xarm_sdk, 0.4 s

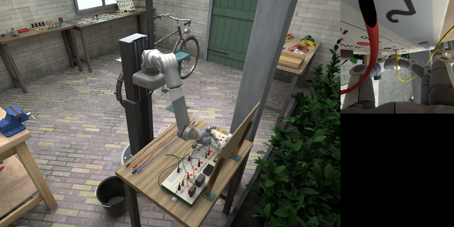R 669 -133 65, 49 69 -53, -76 64 13, 5, tips 0 -17 158, 30 104 173, 0 11 161, -30 95 176. Base. Camera 973 -1177 1039, -43 68 -59, 84 54 1
arm.set_servo_cartesian([669.0, -133.1, 65.2, 165.8, 56.8, -141.8])
arm.set_gripper_position(26)
arm.move_thumb(0.0, -16.7, 158.0)
arm.move_index(30.3, 103.8, 172.9)
arm.move_middle(0.0, 11.2, 161.1)
arm.move_ring(-30.3, 94.7, 175.8)
base.move(0.0, 0.0, 0.0)

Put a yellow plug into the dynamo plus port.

arm.set_servo_cartesian([667.0, -132.8, 60.8, 163.8, 57.0, -143.5])
arm.set_gripper_position(0)
arm.move_thumb(0.0, -3.4, 149.9)
arm.move_index(30.3, 107.9, 170.3)
arm.move_middle(0.0, -9.6, 146.5)
arm.move_ring(-30.3, 94.8, 175.7)
base.move(0.2, 0.0, 0.0)
